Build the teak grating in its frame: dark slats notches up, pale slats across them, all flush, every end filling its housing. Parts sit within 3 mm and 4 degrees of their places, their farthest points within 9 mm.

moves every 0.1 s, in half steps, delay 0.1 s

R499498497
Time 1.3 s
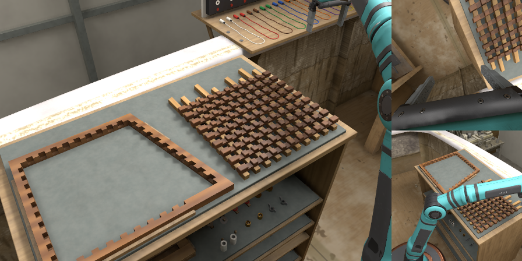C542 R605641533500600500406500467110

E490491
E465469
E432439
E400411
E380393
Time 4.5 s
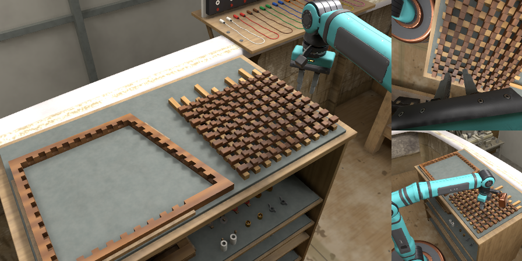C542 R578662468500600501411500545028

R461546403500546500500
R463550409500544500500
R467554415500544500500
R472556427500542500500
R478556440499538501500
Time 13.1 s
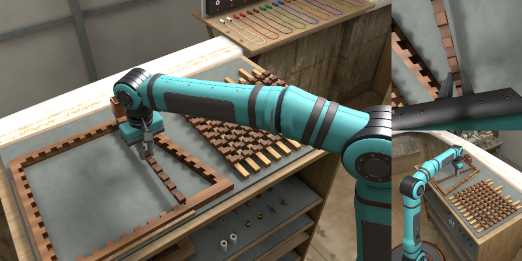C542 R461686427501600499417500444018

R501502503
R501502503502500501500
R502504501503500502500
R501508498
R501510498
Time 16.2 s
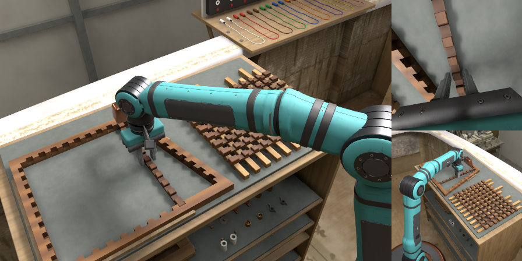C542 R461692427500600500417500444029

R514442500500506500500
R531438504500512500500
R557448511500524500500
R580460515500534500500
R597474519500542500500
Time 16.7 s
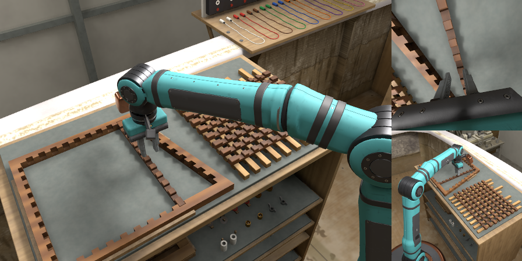C542 R465682428500600500414500450029

R604482521500544500500
R604490521500546500500
R605494522500546500500
R606496521500546500500
R606496521500544500500
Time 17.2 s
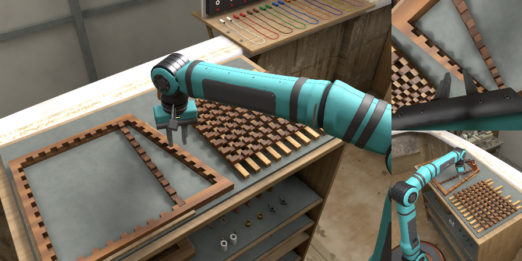C542 R486679433500600500402500480029

R606498520502544498500
R605496521502546498500
R606498522500546498500
R606496523500546500500
R606498521500544500500
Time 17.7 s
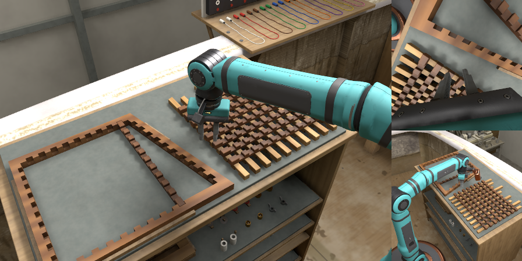C542 R508679438500600500401500514029

R605496521502544500500
R605498520502546499500
R605498522499546498500
R605498522499546498500
R604498522499544498500
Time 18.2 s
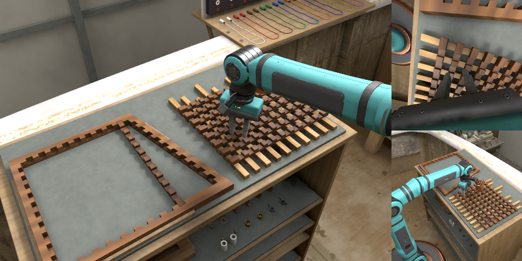C542 R530679442499600500411499546029

R605498522502544499500
R606500521502544499500
R600504519502544499500
R591506519501540499500
R571510515501532499500
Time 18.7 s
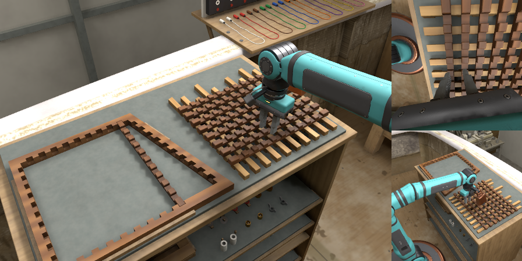C542 R552679447499600500432499573029

R551512511500522500500
R529510504
hold
hold
R501498498501500498500
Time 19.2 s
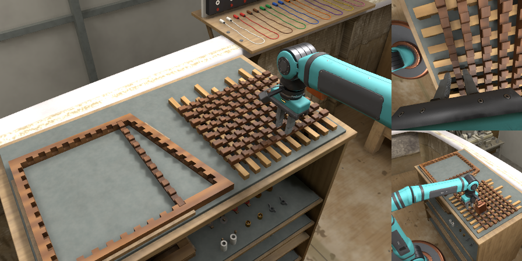C542 R562682450499600500444499583029

hold
hold
R500514500
R500528500
R500538500
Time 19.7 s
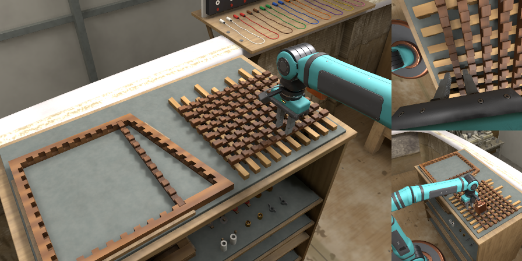C542 R562682450500600501444499583029

R501536498
R501524498500502500500
hold
hold
hold
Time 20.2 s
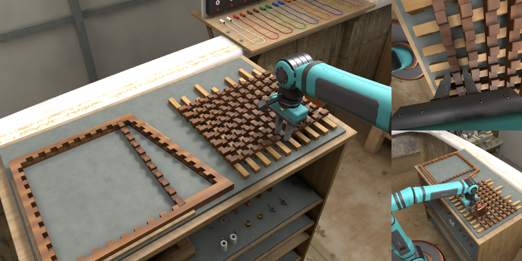C542 R562689450500600500445500583029

hold
hold
R499498497
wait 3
R500498500500500500472
hold
hold
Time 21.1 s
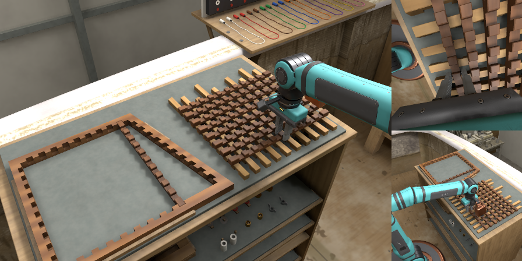C542 R562689450500600500445500583018

hold
R499496497
R499482497
R495464497500496500500
R471446490500486500500
R440440482500474500500
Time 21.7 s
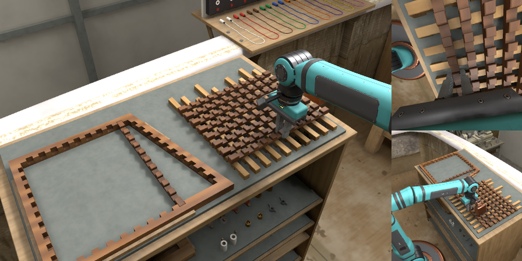C542 R561685450500600500444500583018

R411448477500464500500
R395462473500458500500
R389478470499454502500
R385488469499452501500
R384496469499452501500
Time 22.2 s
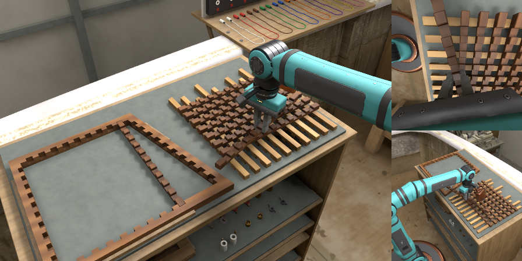C542 R542677445501600500423500564018

R384496468500452503500
R384498469499452503500
R384498469499452503500
R384500468501452502500
R385498469501452502500
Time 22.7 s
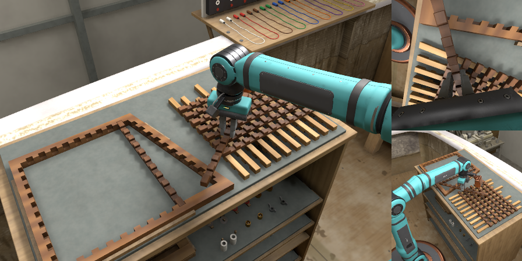C542 R517677438500600500405500533018

R386498468501452502500
R384498469498452500500
R384498469498452500500
R385500469498454500500
R386498469498454502500
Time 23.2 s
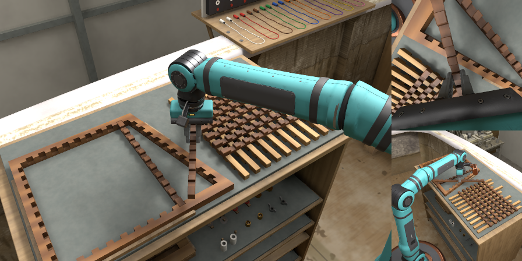C542 R492677432501600500400501497018

R388498471498454502500
R387500471498452502500
R388504471498452502500
R390510469498454501500
R396518471499456502500
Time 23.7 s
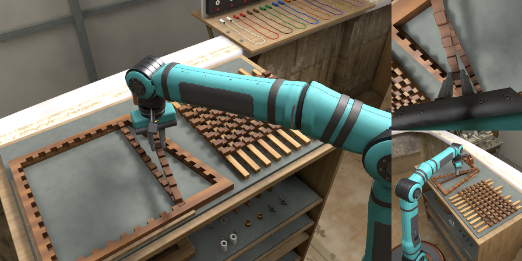C542 R467677426501600499407501463018

R418528477499466502500
R445534485500478500500
R473530491500488500500
R492522495
R501512498
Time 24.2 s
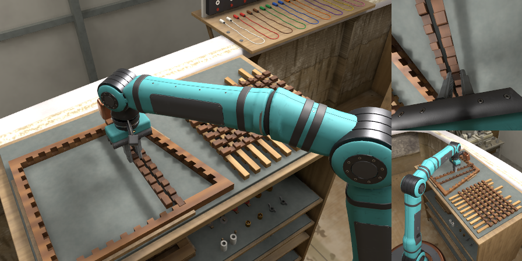C542 R453684422501600499417501445018

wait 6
R503496499
hold
hold
R504500498
R504504498
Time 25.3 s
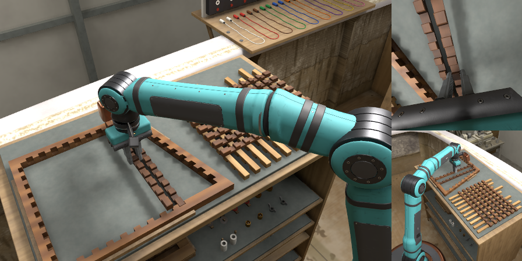C542 R453685422501600499417500444018

R504506498
R503504499
R502502501
R501500503
R501502503502500501500
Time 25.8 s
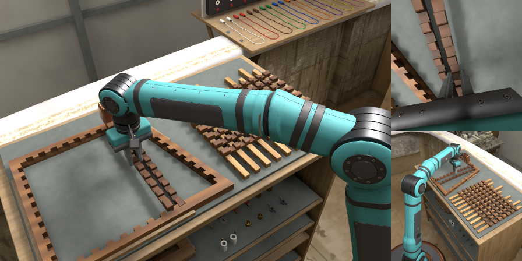C542 R453687422501600499417500444018

R502504501502500504500
R500508500
R501510498
R501514498500500500500
R503518499
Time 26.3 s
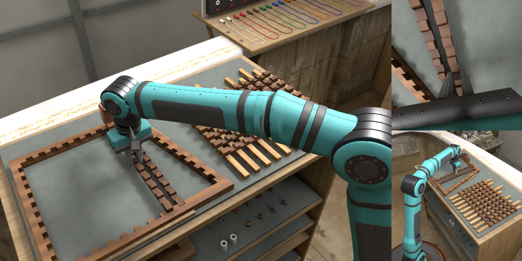C542 R453688423499600501417500445018

R503522499
R503522499
R503522499
R503516499
R503516499
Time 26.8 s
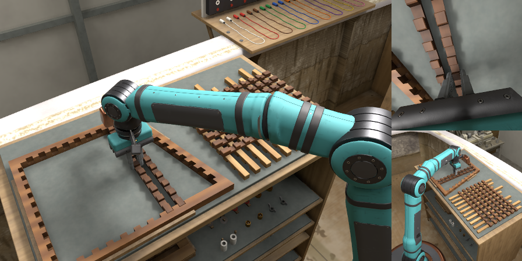C542 R453692423500600500417500445018

hold
R501506498
R501502498
hold
R503500499
hold
hold
R503496499
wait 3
R501496498500500500511
hold
hold
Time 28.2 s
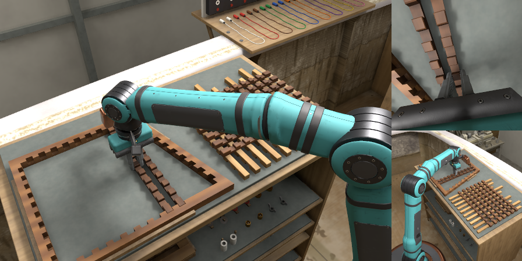C542 R453692423500600500417500445018

hold
R504488498
R503468499
R509448501500502500500
R523440506500508500500
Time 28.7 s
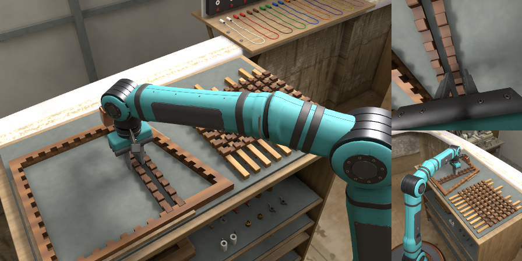C542 R453689423500600500417500445029

R544442513500518500500
R570454521500530500500
R590466529500538500500
R603480533500542500500
R607486535500546500500
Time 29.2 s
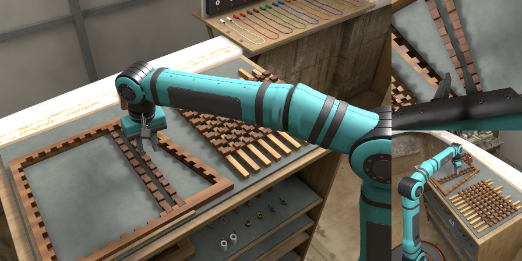C542 R465680427500600500408500461029

R607492533500546500500
R607496534501546498500
R607496534502546499500
R608496534502546498500
R607498534502544500500
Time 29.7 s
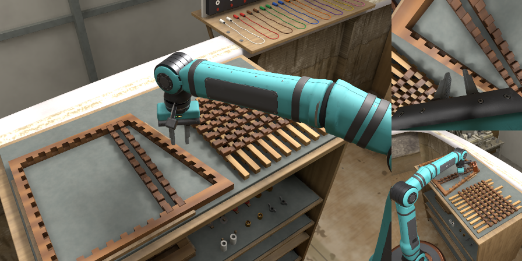C542 R487679434500600500400500494029

R609498535500544500500
R608498536500546500500
R608496535500546498500
R608496534500546498500
R608496535501544498500
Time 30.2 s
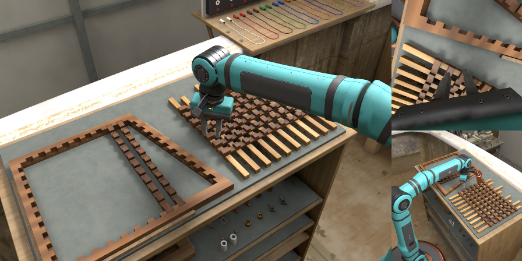C542 R510679442499600500404500528029

R608498534502544499500
R607498535502546499500
R608498535500546500500
R608498536500546500500
R607500534500546500500
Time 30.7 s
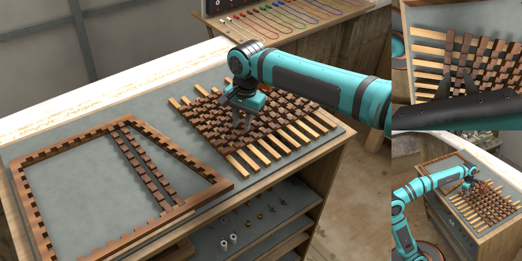C542 R532679450499600500419499558029

R604500534502544499500
R599504533500542497500
R585508528500536497500
R564512521501526498500
R541512512501516498500
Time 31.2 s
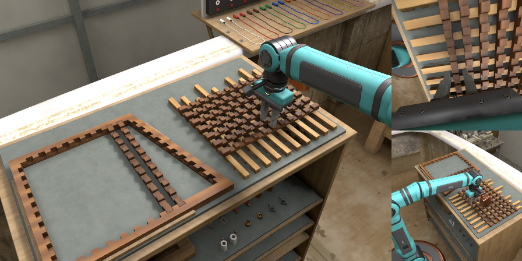C542 R553680457499600500440500580029

hold
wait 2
R501498498500500500500
hold
R501500498
R500510500
